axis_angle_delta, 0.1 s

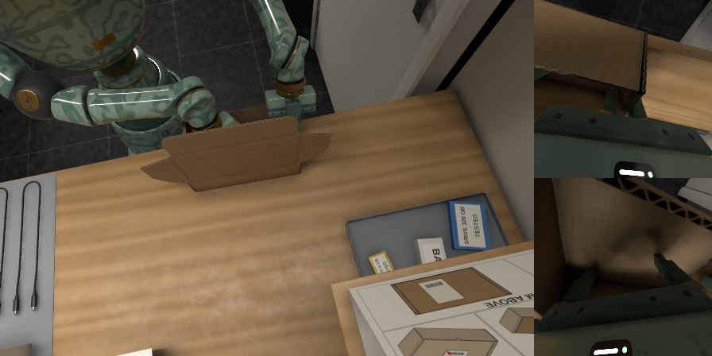R 541 72 817, 34 2 -94, -6 100 0, 103. L 598 229 837, 41 -29 -86, 48 87 -6, 16. Base. Camera 879 -12 1578, -30 16 -94, 61 79 -6

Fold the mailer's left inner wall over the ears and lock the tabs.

right position: -0.2 -0.1 -0.7; rotation: -0.74 0.53 0.41 1.1; gripper: 10.4
left position: 0.2 0.1 -0.1; rotation: 0.90 -0.43 0.00 3.5; gripper: 0.9
base: 0.0 0.0 0.0
